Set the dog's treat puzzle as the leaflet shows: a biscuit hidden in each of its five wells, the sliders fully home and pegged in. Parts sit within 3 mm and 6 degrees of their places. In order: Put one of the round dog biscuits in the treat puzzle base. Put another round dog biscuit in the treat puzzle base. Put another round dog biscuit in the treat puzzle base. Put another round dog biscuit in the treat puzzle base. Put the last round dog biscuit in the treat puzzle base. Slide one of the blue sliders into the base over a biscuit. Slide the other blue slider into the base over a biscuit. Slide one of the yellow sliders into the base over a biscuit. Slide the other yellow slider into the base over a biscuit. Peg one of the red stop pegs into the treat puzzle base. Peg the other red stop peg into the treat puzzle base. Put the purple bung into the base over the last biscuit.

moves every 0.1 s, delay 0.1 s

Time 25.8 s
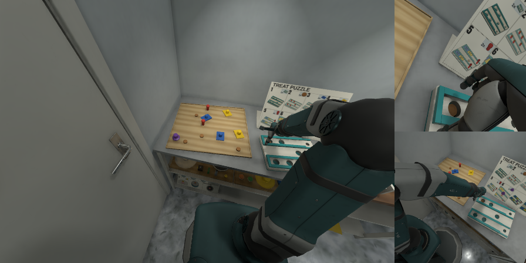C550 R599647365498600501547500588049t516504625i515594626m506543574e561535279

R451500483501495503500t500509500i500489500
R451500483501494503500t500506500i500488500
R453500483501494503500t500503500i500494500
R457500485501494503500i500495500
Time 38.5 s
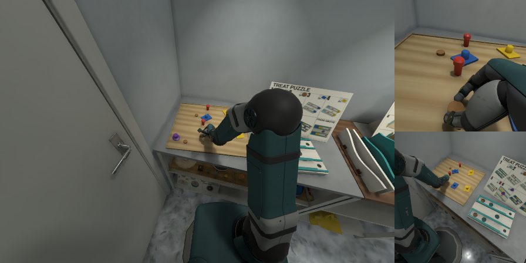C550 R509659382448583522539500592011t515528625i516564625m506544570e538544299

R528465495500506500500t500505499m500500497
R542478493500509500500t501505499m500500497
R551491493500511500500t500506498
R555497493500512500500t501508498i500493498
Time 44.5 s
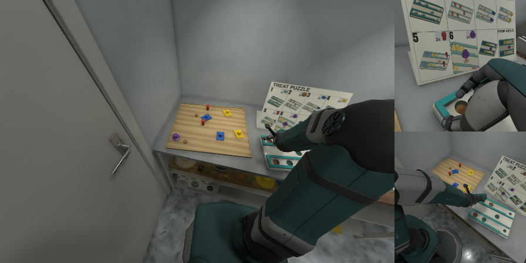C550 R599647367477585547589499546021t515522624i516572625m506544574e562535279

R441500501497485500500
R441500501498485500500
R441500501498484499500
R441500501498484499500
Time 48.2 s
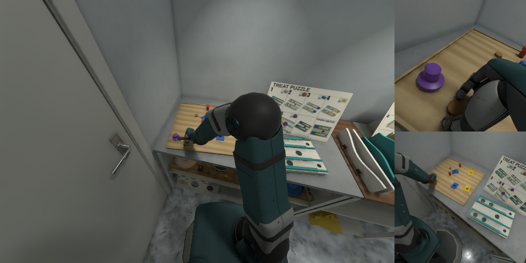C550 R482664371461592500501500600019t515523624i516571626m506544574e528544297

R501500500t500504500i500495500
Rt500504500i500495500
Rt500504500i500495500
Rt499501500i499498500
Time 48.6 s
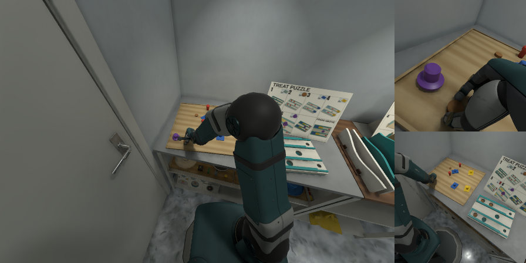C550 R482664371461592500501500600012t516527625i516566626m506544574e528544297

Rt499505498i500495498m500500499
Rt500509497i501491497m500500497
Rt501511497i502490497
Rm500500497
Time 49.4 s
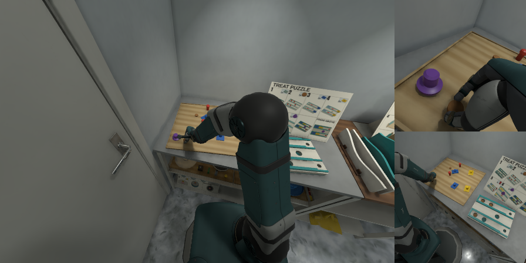C550 R483657371461592501502500600010t515529624i516564625m507544569e531541292

R532465498500506500500m500500497
R546480498500509500500
R555493498500511500500
R558499498500512500500m500500497
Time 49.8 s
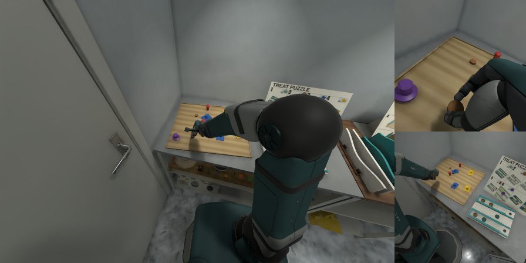C550 R497647370461592505512500599010t515529624i516564625m507544566e538536283

R560500497500513500500
R561501497500514500500
R561501496499514499500m500501499
R561501494499514499500
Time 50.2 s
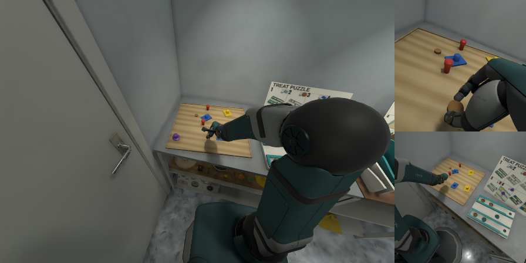C550 R520647369462592512530500595010t515529624i516564625m507544563e544534278

R561500492500514499500
R561501490500515499500
R561501489500515499500
R561501488500515499500
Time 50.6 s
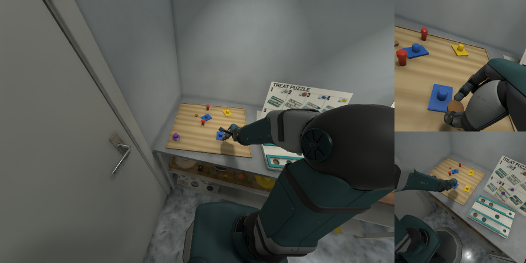C550 R544647366465592519548500587011t515529624i516564625m507545563e549532273

R561501485500516499500
R561501483500516499500
R560501481499516499500
R559500479499516499500
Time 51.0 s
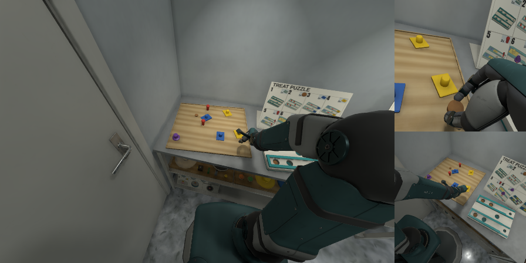C550 R567647361470592526566500575011t515529624i516564625m507545563e552532270

R558500477500516499500
R558501475500516499500
R557501473500516499500
R556501472499517500500
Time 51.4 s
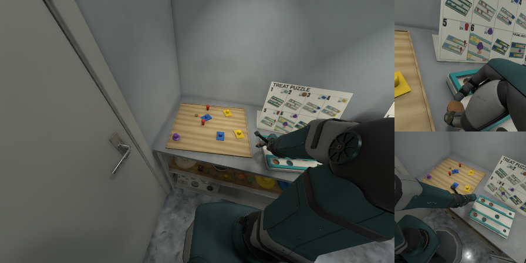C550 R589647353477592532581500558011t515529624i516564625m507545563e555532267

R556501470499517500500
R555501470500516499500
R553502469500515499500
R551505469499515499500
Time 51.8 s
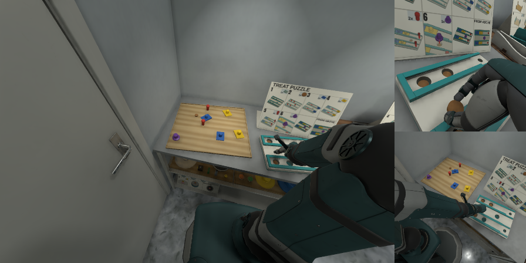C550 R610647342484592536592500539011t515529624i516564625m507545563e557532266

R543511474499512499500
R529518482500508499500
R516518489
R508510494
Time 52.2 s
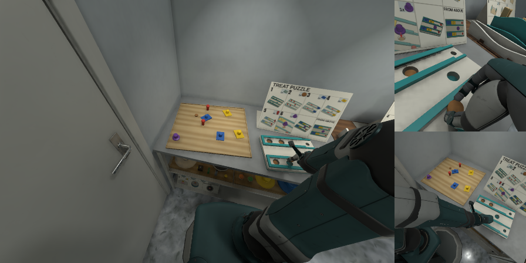C550 R625652334490592538597500525011t515529624i516564625m507545563e564533269

hold
R501500498500500500500
hold
hold
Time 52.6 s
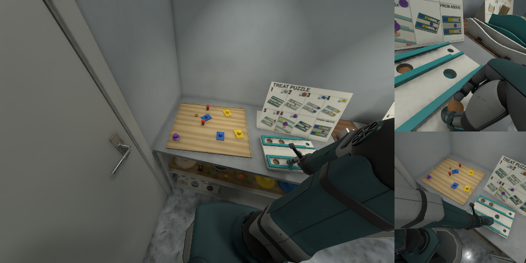C550 R626653333491592538597500524011t515529624i516564625m507545563e566534270

R501507501
R501513503
R501515503t502510498
R500511502
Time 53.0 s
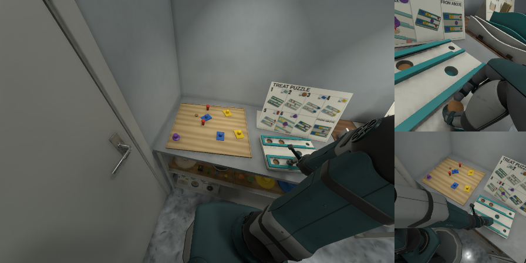C550 R626657334490592538597500524011t515529624i516564625m507545563e568535272

R500506500
hold
hold
hold
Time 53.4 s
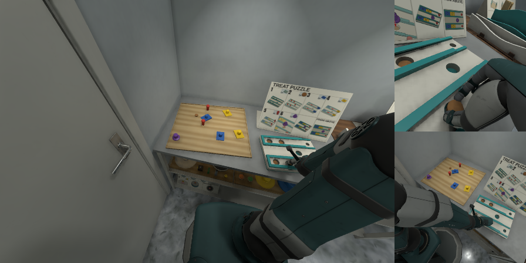C550 R626659334490592538597500524010t517529624i516564625m507545563e571536275

Rt500505499i500495499
Rt499500500i500499500
Rt500498500i500502500
Rt500496500i500504500
Rt499493500i500507500m500499503
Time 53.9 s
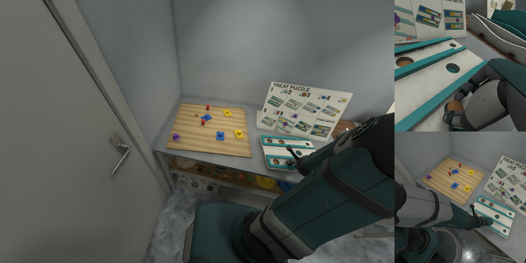C550 R626659334490592538597500524013t517528624i516566625m507545563e571536275

Rt499493500i500507500m500499506
Rt498493500i500507500
Rt498495500m500500506
Ri499501500m500500506
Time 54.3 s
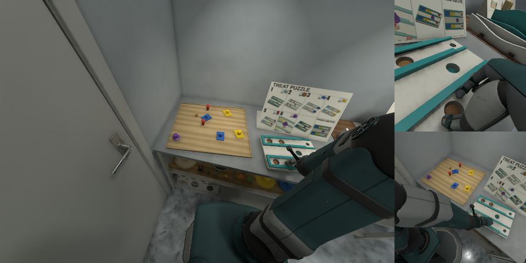C550 R626659334490592538597500524021t517522624i516572625m507544568e571536275

Rt498499500i499501500
R500493501t499505500i500496500
R499481501t500509499i501492499m500500498
R492473506499496500500t500512498i501490498m500500497
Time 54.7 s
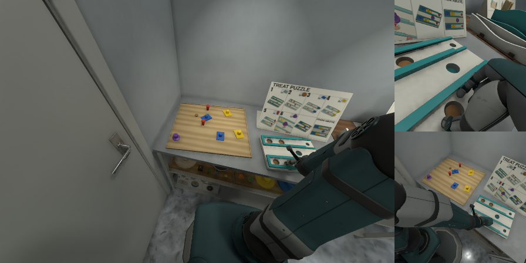C550 R626657334490592538597500525021t515522624i515573625m507544574e568535272

R480472516498491499500t500498500i500501500m499500501
R469479526497486499500
R460489532497483499500m500500502
R456497535496481499500m500500501
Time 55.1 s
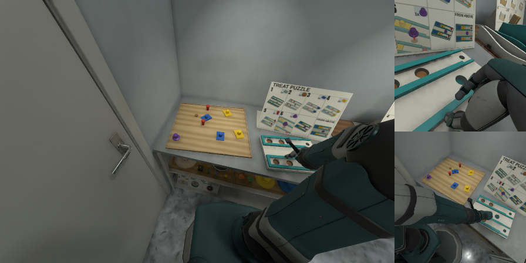C550 R619648340487593534594500535016t515526624i516570625m506543573e561532268

R454500537496481498500
R453500537497481498500t500499500
R452500537497481498500
R452500537497481498500
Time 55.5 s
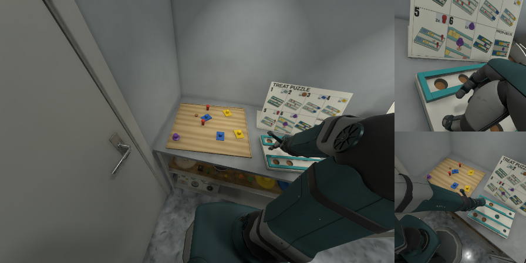C550 R601647353482595525581500559020t515522624i516572625m506543574e558532270

R451500538497480498500
R450500538498480497500
R449500538498481497500
R449500537498482497500
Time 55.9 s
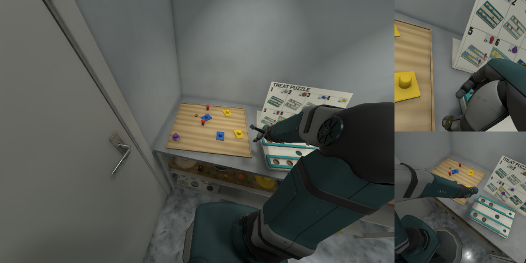C550 R583647367481597515562500579021t515522624i516572625m506543574e557534276

R449500537498482497500
R449500537499482497500
R449501537499483497500
R449501537499483497500
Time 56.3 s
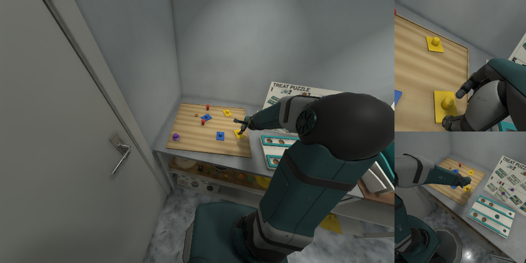C550 R563647381483598507540500592021t515522624i516572625m506543574e554536285

R449500536499483496500
R449500536500484496500
R450500536500485496500
R450501536500485496500
